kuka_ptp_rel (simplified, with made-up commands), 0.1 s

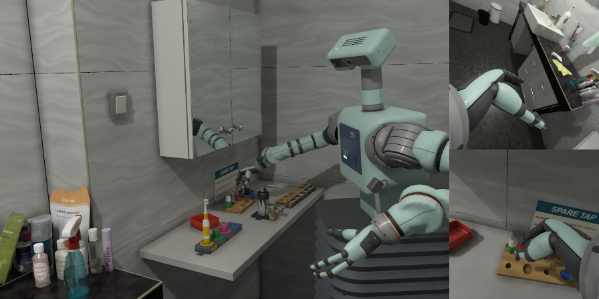R joints -22 71 8 96 76 -27 61, 397 -558 875, 39 41 -82, 73 -68 0, 2, tips 13 29 104, 13 51 105, 5 37 55. L joints -58 56 49 132 98 -38 96, 295 456 1034, 64 -68 -37, -52 -73 45, 81, tips 13 10 103, 18 -89 104, 3 -89 105. Torso joints 275. Base. Camera 510 1225 1401, -3 -98 -19, -100 3 -3

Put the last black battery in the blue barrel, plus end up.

R: PTP_REL {A1 -3.23, A2 -0.31, A3 4.54, A4 1.43, A5 -2.03, A6 -2.56, A7 5.35}
R: GRIP(0.3)
R: SET_thumb({thumb_x 0.6, thumb_y 1.5, thumb_z -0.3})
R: SET_index({index_x -0.1, index_y -2.1, index_z -0.7})
L: PTP_REL {A1 0.01, A2 0.04, A3 0.02, A4 0.01, A5 -0.03, A6 0.00, A7 0.08}
